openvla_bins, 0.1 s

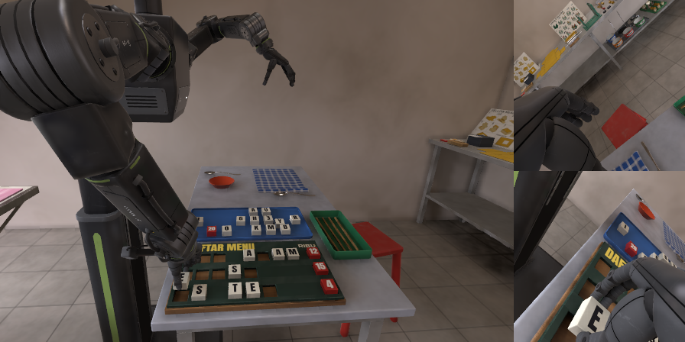R -168 235 599, -3 95 32, -9 -33 94, 31, tips 13 16 104, 20 60 105, 5 60 105, -8 35 48, -18 35 43. L 77 -314 962, -3 95 32, -99 1 -11, 81, tips 13 10 103, 18 -89 104, 3 -90 105, -11 -90 102, -24 -88 86. Base. Camera 482, 3 -95 -32

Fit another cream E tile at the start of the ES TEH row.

129 128 128 128 128 128 53 128 128 128 128 128 128 128 128 128 128 128 128 128 128 128 128 128 128 128 128 128 255 128 128 128 128 128 128 128 128 128 128 128 128 128 128 128 128 128 128
